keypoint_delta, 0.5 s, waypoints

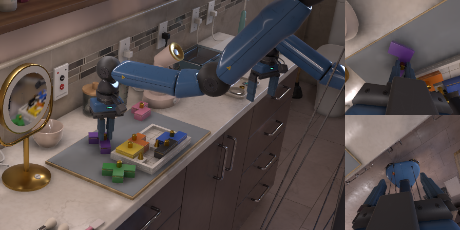R 390 791 1824, 0 100 0, 79 0 62, 94. L -123 870 1577, 0 100 0, 92 0 39, 16. Base. Camera 1783, 4 44 90, 99 -10 0

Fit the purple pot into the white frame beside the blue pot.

L500483500485501494515501507 B500500500
